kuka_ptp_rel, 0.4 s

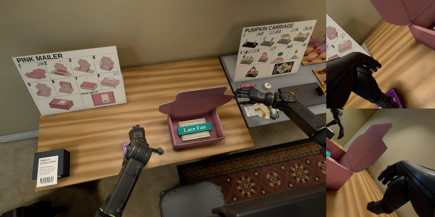R joints 23 41 -35 61 141 -57 -108, 529 -218 109, 31 58 -76, 36 67 65, 48, tips 13 9 105, 18 70 105, 3 70 105, -11 70 102, -23 71 92. L joints -7 47 -20 120 17 -60 37, 420 280 98, 1 0 -100, -100 5 -1, 77, tips 12 6 105, 18 -84 105, 3 -84 105, -11 -84 102, -23 -83 88. Torso joints 809. Base. Camera 176 286 925, 41 -14 -90, -20 -98 6

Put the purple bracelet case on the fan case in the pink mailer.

R: PTP_REL {A1 0.02, A2 -0.03, A3 0.01, A4 -0.10, A5 0.02, A6 -0.07, A7 -0.04}
L: PTP_REL {A1 -3.15, A2 1.65, A3 1.57, A4 -6.19, A5 1.92, A6 8.45, A7 -2.29}
L: GRIP(76.9)
